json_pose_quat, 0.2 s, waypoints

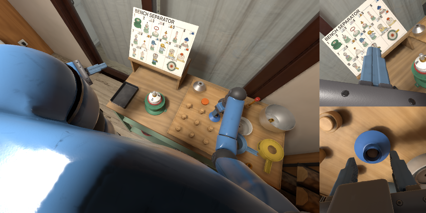R 549 -163 97, 0 0 -100, 70 -71 0, 56. L 323 410 453, 92 -33 -21, -39 -63 -67, 0. Base. Camera 86 28 852, 40 20 -90, 45 -89 0
{"right": {"position": [0.549, -0.163, 0.097], "rotation": [0.001, 0.925, 0.381, 0.000], "gripper": 0.056}, "left": {"position": [0.323, 0.410, 0.453], "rotation": [0.128, -0.662, 0.411, -0.613], "gripper": 0.000}, "base": [0.000, 0.000, 0.000]}

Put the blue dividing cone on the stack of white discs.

{"right": {"position": [0.548, -0.164, 0.088], "rotation": [0.004, 0.925, 0.380, 0.008]}}
